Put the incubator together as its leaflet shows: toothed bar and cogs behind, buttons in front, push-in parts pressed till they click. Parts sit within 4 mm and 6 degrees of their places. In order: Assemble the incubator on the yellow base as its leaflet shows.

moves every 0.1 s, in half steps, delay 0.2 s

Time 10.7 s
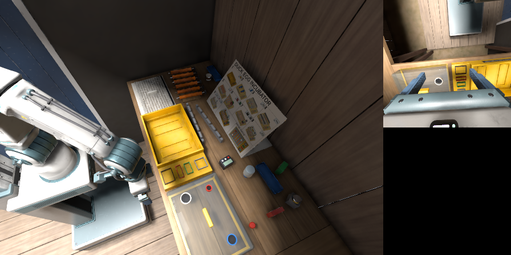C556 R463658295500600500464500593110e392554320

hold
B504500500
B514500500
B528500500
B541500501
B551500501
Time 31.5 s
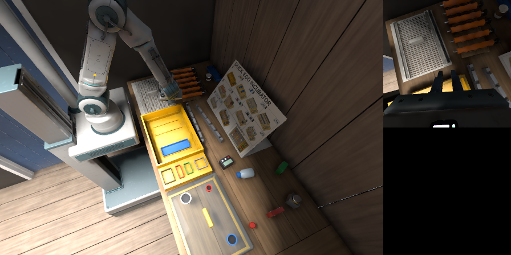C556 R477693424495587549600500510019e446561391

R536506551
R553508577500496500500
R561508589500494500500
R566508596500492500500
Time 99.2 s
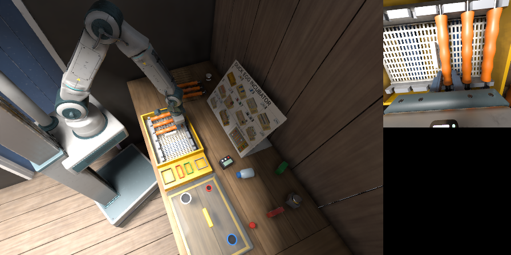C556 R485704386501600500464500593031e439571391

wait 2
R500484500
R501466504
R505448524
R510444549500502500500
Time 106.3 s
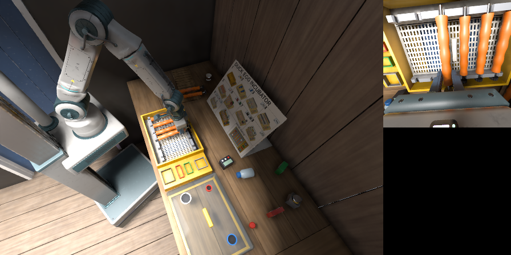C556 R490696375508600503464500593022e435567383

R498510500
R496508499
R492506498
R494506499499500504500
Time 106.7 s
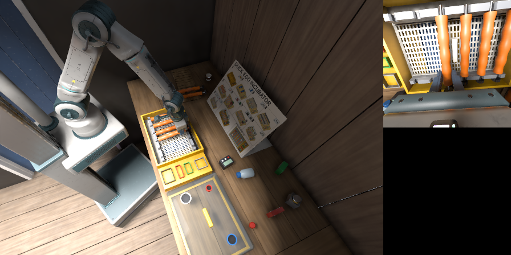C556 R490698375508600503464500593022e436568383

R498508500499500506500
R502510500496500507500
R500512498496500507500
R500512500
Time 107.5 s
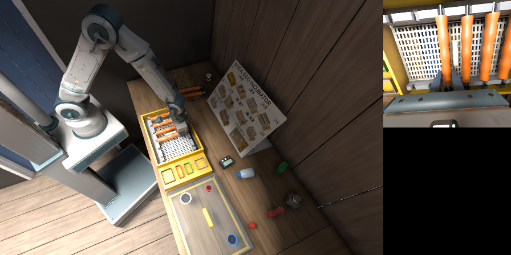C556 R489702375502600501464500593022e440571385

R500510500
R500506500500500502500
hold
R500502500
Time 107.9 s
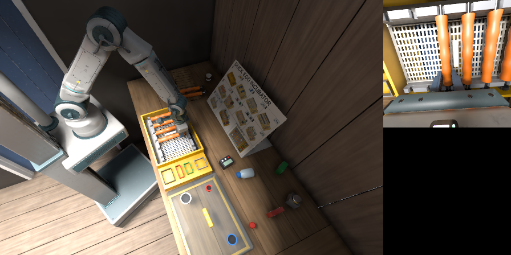C556 R490705375500600500464500593022e442573385

hold
hold
R500502500500500500512
hold
hold
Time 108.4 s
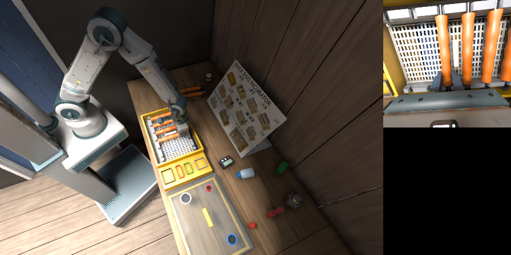C556 R490705375500600500464500593028e443573385

hold
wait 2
R500484500
R499466504
R502448521
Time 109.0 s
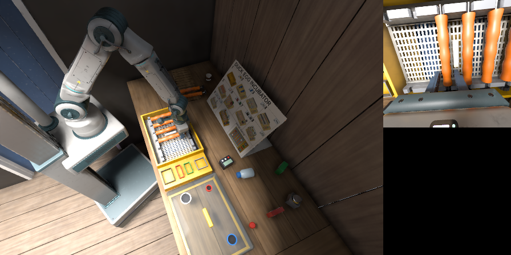C556 R490705375500600500464500593034e443573385

R503444542500502500500
R509464575
R511490603500504500505
R512504615
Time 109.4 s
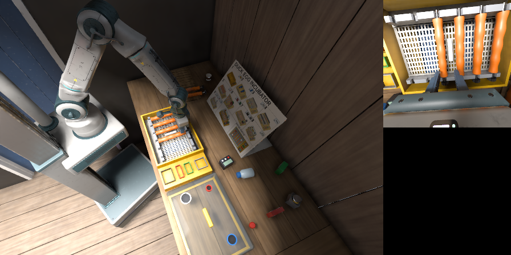C556 R490696379500600501464499593034e436568388

R512508617500504500500
R512510617500504500500
R512510617500504500500
R512510617500504500500
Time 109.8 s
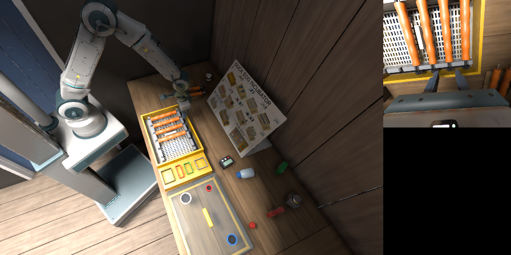C556 R493695403500600500467500594039e435570400

R512508617500504498500
R512510617500504500500
R512510615500504500500
R512510615502504500500
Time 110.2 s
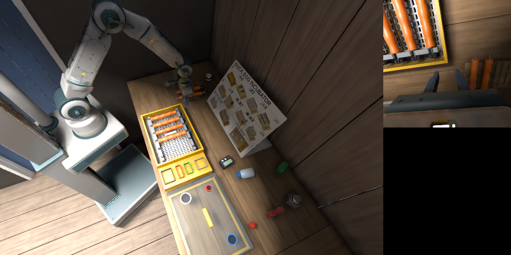C556 R496697428500600500470500595039e435576414

R511512613502504498500
R510522598
R508532577500502500500
R505534544
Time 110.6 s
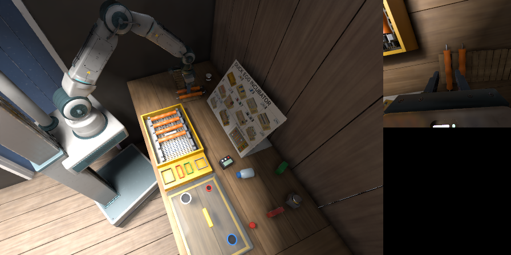C556 R499699453500600500473500596039e436585426

R503530515
R500516502
hold
hold
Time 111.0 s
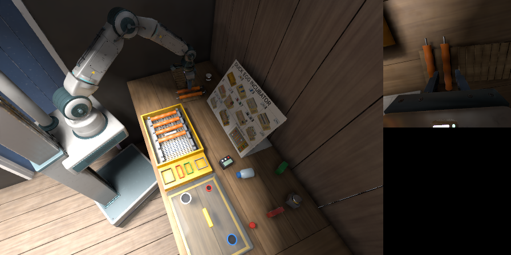C556 R500706464500600500473500596039e438593433

hold
hold
R500522498
R500540498
R500542500
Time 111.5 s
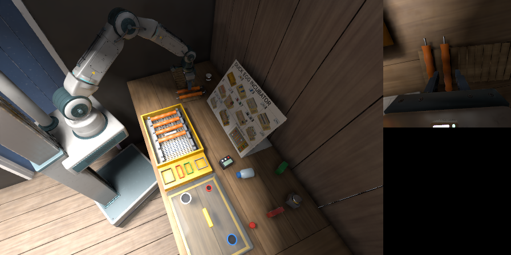C556 R500706464500600500473500596039e438593433

R502528500
R500514500
hold
hold
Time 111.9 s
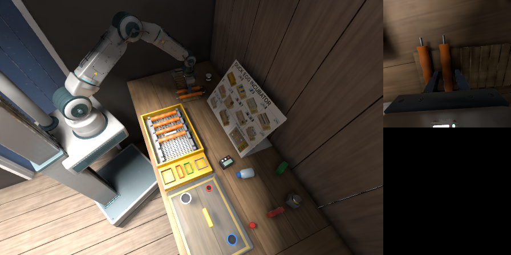C556 R500714464500600500473500596039e441597434

R498500500500500500474
hold
hold
hold
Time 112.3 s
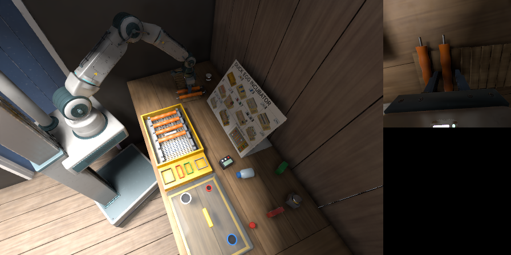C556 R500715464500600500473500596034e441598434

hold
hold
R500476498
R500450490
R495426466500498498500e474444476
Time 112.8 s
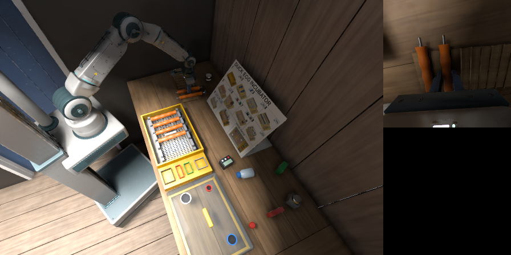C556 R500714464500600500473500596022e441598435

R490420439
R488432414500498498500
R486454395500498498500
R483472388500496498500
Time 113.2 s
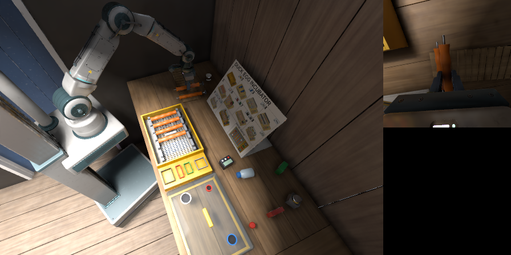C556 R498699454502600501472500596022e436587429

R483482386
R484490384500498498500
R484494384500496498500
R482494384500496498500
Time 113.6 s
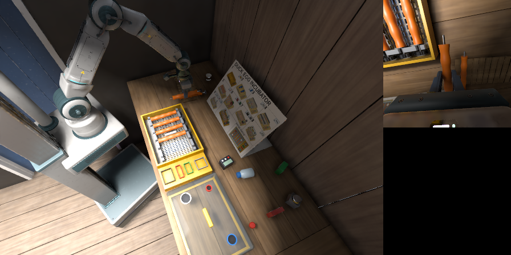C556 R495694430503600501470500596022e432574415

R482494384500496498500
R482494384500496498500
R484492384
R484492384498498498500
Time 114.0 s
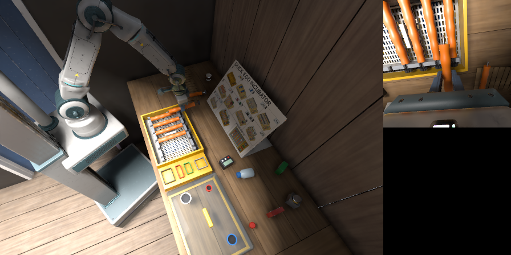C556 R490693405505600503468499595022e431568401

R484494384498496498500
R484494384500496498500
R483498386500498498500
R484508401
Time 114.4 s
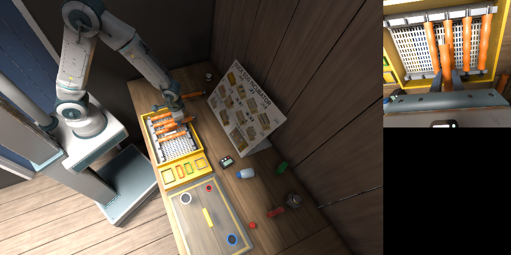C556 R487691380507600502465500594022e429564388

R486522419500500498500
R493528454
R498528481
R500516498
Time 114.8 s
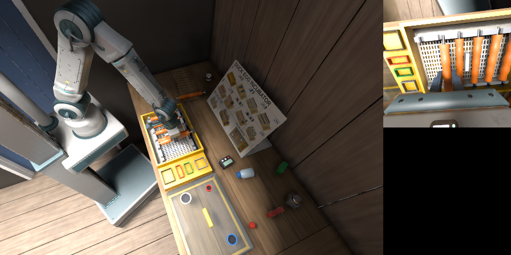C556 R483694360508600503465500594022e430563376

hold
hold
hold
hold
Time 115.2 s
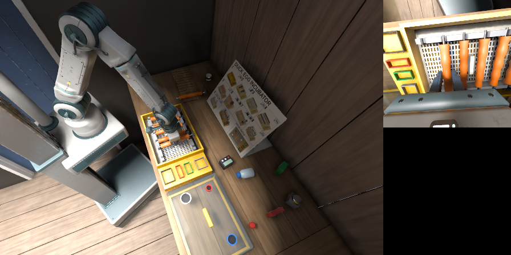C556 R483697359508600503465500594022e433565374

R500504500
R500508500
R500510502
R500510502
R500510500
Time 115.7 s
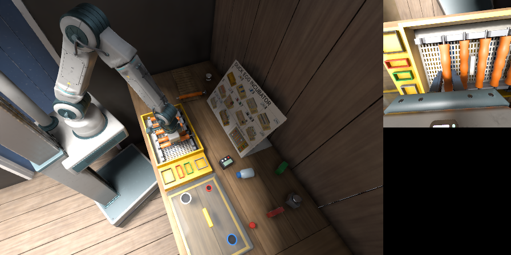C556 R483698360508600503465500594022e434566374

R498508498
R495506497
R492506498500498502500
R496508499497498505500
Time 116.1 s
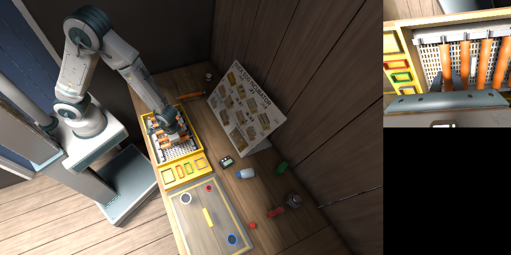C556 R483700360508600503465500594022e435567373

R500510500496500509500
R502512500496500507500
R502510500497500505500
R500510500
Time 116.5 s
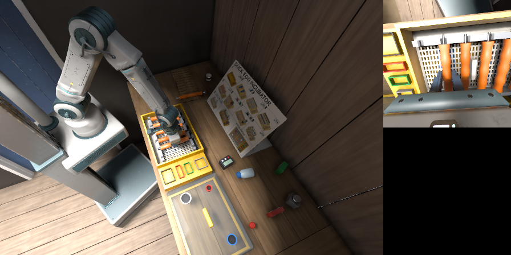C556 R482702359503600501464500593022e437568375

R500512502500500502500
R502512500500500502500
R502508500500500502500
hold
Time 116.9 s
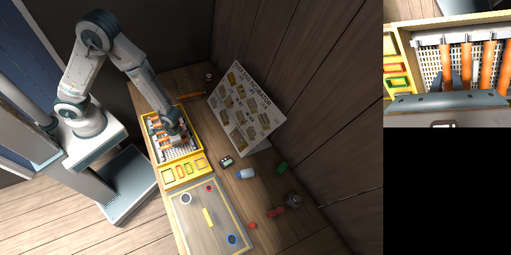C556 R483704360501600500464500593022e440570376

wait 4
R500500500
hold
hold
hold
R500500500500500500512
hold
hold
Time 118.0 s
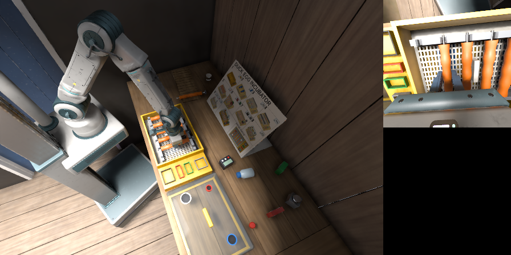C556 R483705359500600500464500593022e441571376

hold
hold
hold
hold
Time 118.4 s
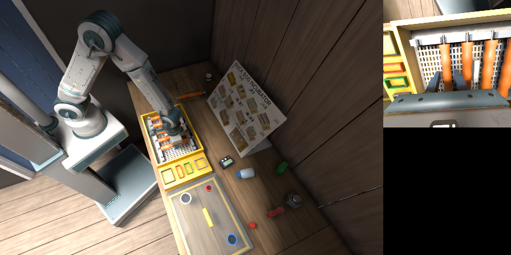C556 R483705359500600500464500593034e441571376

hold
hold
hold
R500484500
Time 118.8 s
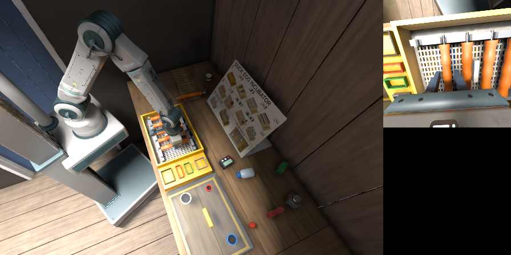C556 R483705359500600500464500593034e441571376

R501466504
R503448523
R510444549500502500500
R517466583
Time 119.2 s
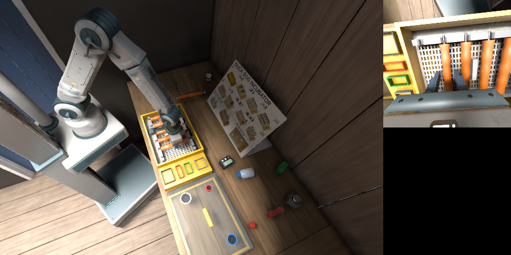C556 R483701360500600500464500593034e438569377

R522492607500502500505
R526506620500504500500
R525508622500504500500
R523510621500504500500
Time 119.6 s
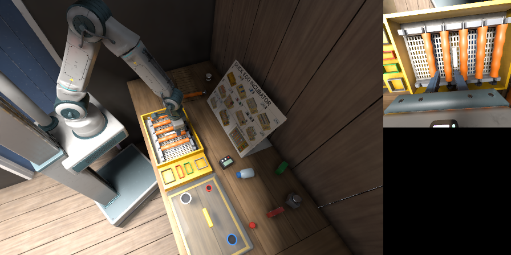C556 R486694376500600500465500594039e433566386

R524510620500504500500
R526510620502504500500
R524510620502504500500
R524510620500504500500
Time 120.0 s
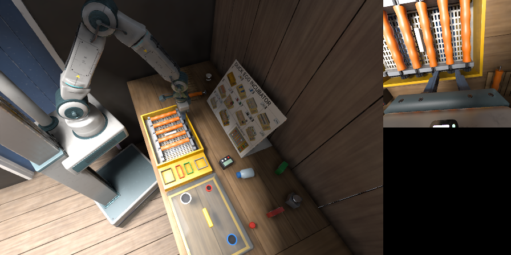C556 R492696402500600500468501595039e435570401

R524510620500504500500
R526510620500504498500
R525512616502504498500
R521522603
